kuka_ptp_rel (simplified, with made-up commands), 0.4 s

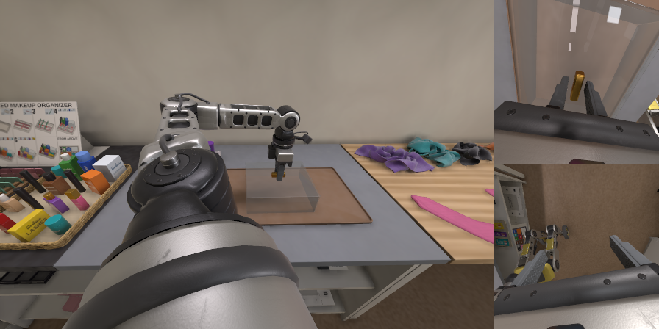R joints 17 137 1 97 138 -104 6, 281 -412 1223, 0 0 -100, 0 -100 0, 110. L joints 98 95 -104 105 88 -85 -8, 327 490 896, 0 0 -100, -30 -95 0, 29. Torso joints 384. Base. Head 71 36. Camera 68 83 1273, 26 77 -58, 95 -32 0

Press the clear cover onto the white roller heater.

L: GRIP(0.0)
